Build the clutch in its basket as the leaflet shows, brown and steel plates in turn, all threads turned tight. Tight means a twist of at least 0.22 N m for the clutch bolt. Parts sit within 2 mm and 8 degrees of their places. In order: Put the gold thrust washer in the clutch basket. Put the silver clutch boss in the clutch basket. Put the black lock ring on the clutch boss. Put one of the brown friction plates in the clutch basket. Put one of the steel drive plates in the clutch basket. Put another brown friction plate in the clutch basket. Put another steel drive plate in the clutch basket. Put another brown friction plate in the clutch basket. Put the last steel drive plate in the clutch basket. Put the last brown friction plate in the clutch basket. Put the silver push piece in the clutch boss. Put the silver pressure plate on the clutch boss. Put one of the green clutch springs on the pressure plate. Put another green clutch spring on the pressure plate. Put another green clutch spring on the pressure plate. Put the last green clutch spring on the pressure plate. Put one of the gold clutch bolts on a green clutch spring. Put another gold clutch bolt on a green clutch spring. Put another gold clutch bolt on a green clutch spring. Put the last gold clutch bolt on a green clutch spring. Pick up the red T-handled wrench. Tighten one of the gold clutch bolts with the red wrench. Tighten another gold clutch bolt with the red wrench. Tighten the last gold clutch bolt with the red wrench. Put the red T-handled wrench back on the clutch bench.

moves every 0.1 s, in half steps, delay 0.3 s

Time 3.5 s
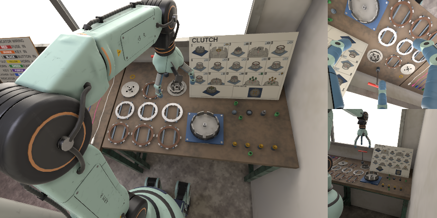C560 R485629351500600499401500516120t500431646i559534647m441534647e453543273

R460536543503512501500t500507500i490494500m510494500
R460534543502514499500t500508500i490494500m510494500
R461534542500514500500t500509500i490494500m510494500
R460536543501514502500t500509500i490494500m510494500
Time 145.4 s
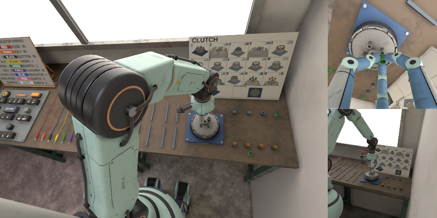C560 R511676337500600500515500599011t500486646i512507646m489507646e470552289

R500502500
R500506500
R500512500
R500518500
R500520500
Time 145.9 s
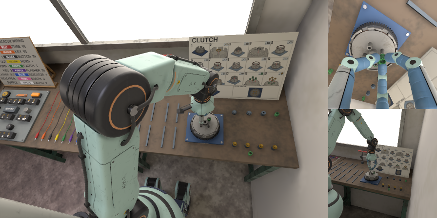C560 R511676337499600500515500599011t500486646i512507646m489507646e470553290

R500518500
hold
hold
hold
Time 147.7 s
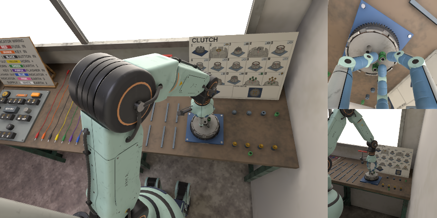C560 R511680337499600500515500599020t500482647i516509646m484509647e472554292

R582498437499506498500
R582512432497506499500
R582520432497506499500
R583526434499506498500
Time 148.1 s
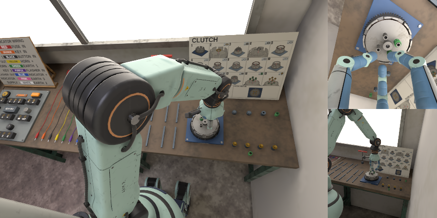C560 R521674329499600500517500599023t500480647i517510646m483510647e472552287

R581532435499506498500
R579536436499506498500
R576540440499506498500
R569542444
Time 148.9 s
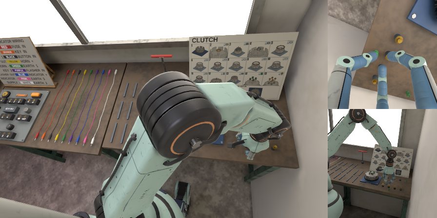C560 R554687302499600500525501597023t500480647i517510646m483510647e495561283

hold
hold
R498512501
R499526503
R499532503
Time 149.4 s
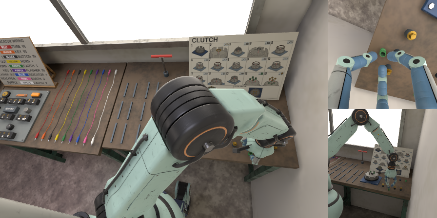C560 R557691299500600499526501597023t500480647i517510646m483510647e500564283

R500528500
R500518500
hold
hold
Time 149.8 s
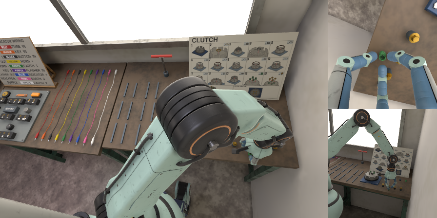C560 R557695299500600499526501597023t500480647i517510646m483510647e502567284

hold
Rt500505500i496498500m504497500
hold
Rt500505500i496498500m504497500
Rt500505500i496497500m505498500
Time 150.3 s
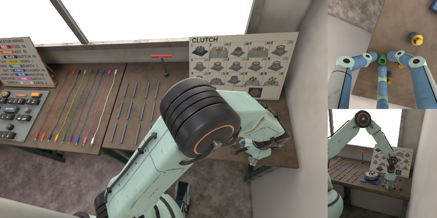C560 R557698299500600499526501597023t500480647i517510646m483510647e503568285

Rt500505500i496497500m505498500
Rt500501499i499499499m502499499
Rt500503498i495497497m505497497
Rt500505496i492496495m507495495
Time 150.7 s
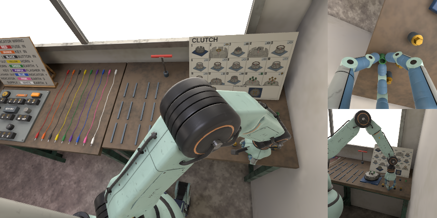C560 R557698299500600499526501597014t500486647i513508647m487507647e503568285

Rt500506497i493496496
hold
Rt500505498m506497497
hold
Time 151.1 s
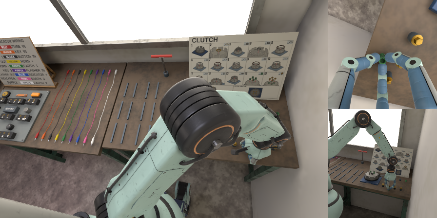C560 R557698299500600499526501597011t500486646i512507646m488507647e503568285

hold
hold
R493490504
R481474511
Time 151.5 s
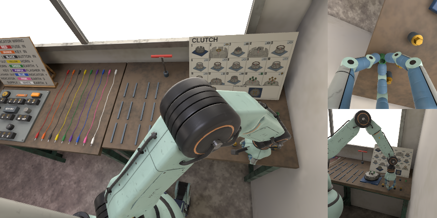C560 R557698299500600499526501597011t500486646i512507646m488506646e503568285

R462460523
R442450536
R428446544
R421448548
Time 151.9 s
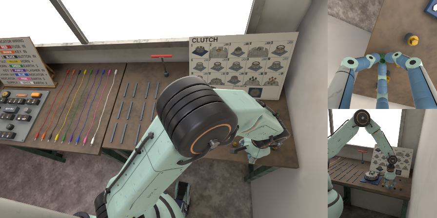C560 R556696300500600499526501597011t500486646i512507646m488506646e501566284

R420452549
R420456550
R417458552
R415464553
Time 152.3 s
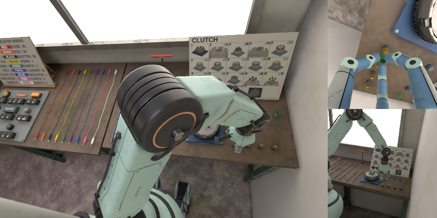C560 R541684309501600499526501597011t500486646i512507646m488506646e487557285

R417474552
R423486547
R439502538
R462516526
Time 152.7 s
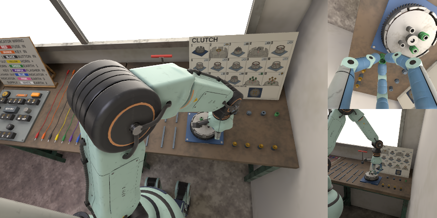C560 R523675321501600499526501597011t500486646i512507646m488506646e473551284

R483520511
hold
R500504500501500502500
hold
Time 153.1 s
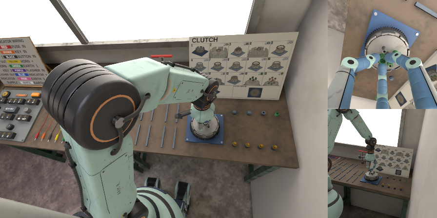C560 R510675329501600499526501597011t500486646i512507646m488506646e467550285

R500500500
R500500500
R500502500
R500508500
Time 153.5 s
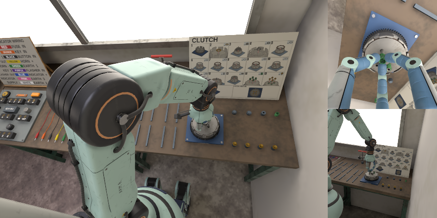C560 R509676329500600499526501597011t500486646i512507646m488506646e468550286

R500514500
R500518500
R500518500
R500514500
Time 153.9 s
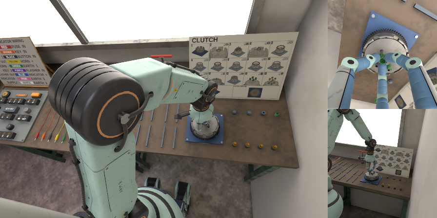C560 R509677329500600499526501597011t500486646i512507646m488506646e468550286

hold
hold
R500500500
hold
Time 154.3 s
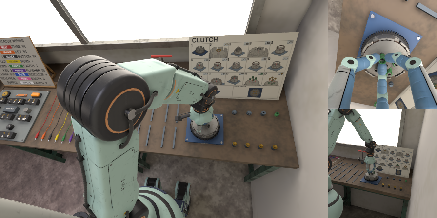C560 R509681329500600499526501597011t500486646i512507646m488506646e470552288

Rt500503499i497498499m503498499
Rt500499500i499500500m501500500
Rt500498500i502501500m498501500
Rt500496500i503502500m497502500
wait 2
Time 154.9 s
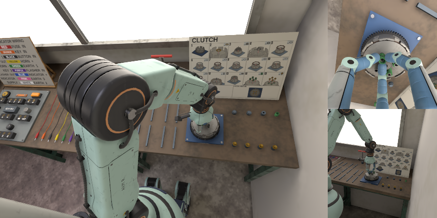C560 R509681329500600499526501597013t500485647i512507647m488507647e470552288

Rm498501500
Ri501500500m499501500
hold
hold
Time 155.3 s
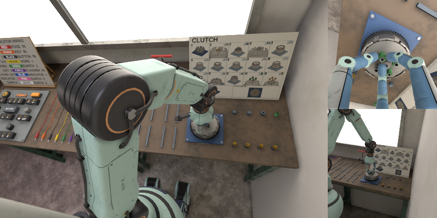C560 R509681329500600499526501597020t500482647i515509647m485509647e470552288

R504478500t500499500i501501500m499501500
R515460503
R549470507500496500500t500499500
R586490512500492500500t500499500
R607504516499488498500
R610510517498484496500
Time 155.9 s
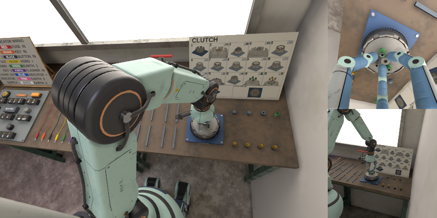C560 R511676329500600499526501597022t500481647i516509647m484510647e469551286

R607512516498482496500
R609514516498482496500
R610518517500482496500
R605520517500482496500
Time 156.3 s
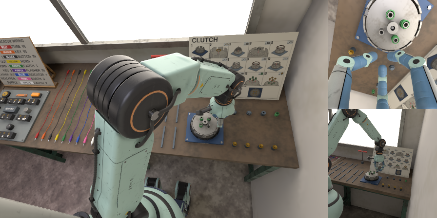C560 R531676332500600499517501598023t500481647i516510647m483510647e480557291

R605520517500482496500
R607520516499482494500
R607522516499482494500
R605526517500482496500
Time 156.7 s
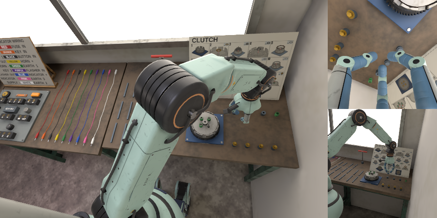C560 R552679336502600498506502600023t500481647i516510647m483510647e494568296

R603528517502484495500
R597530515502488495500
R576530513501492497500
R550528509
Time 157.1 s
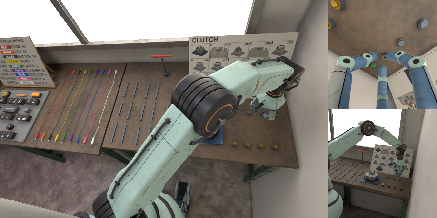C560 R575683339504600497492503600023t500481647i516510647m483510647e508585299

R525516504
hold
hold
hold
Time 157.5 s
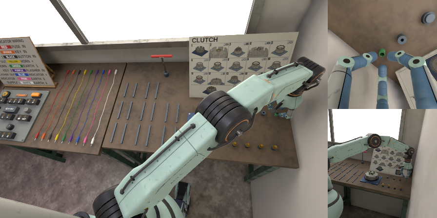C560 R595690342506600498484503599023t500481647i516510647m483510647e519604300

R499518503
R497532504
R496536502
R500530500
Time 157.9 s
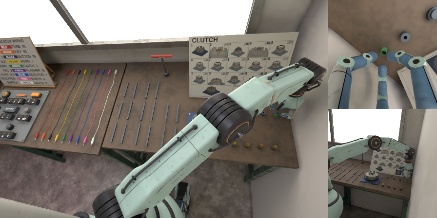C560 R596691342506600498484503599023t500481647i516510647m483510647e520605300

R500520500
hold
hold
hold
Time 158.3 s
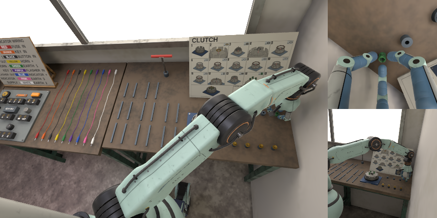C560 R595698342506600498484503599023t500481647i516510647m483510647e520609300

Rt500505500i496497500m505497500
hold
Rt500505500i496497500
Rt500505500i495497500m505497500
Rt500505500i495497500m505497500
